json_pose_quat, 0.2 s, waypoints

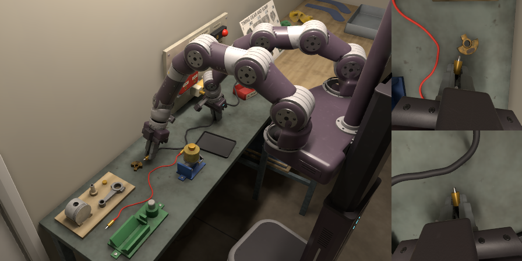R 485 -20 15, 0 -27 -96, -100 -1 0, 13. L 492 369 43, 2 33 -94, 100 -4 0, 13. Base. Camera -262 957 959, 51 -57 -64, -73 -68 3
{"right": {"position": [0.485, -0.020, 0.015], "rotation": [0.097, 0.705, -0.696, 0.099], "gripper": 0.013}, "left": {"position": [0.492, 0.369, 0.043], "rotation": [0.116, -0.709, -0.685, -0.123], "gripper": 0.013}, "base": [0.000, 0.000, 0.000]}

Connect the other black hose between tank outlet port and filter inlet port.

{"right": {"position": [0.489, -0.019, 0.026], "rotation": [0.090, 0.720, -0.681, 0.103], "gripper": 0.000}, "left": {"position": [0.493, 0.362, 0.046], "rotation": [0.114, -0.721, -0.672, -0.124], "gripper": 0.000}}
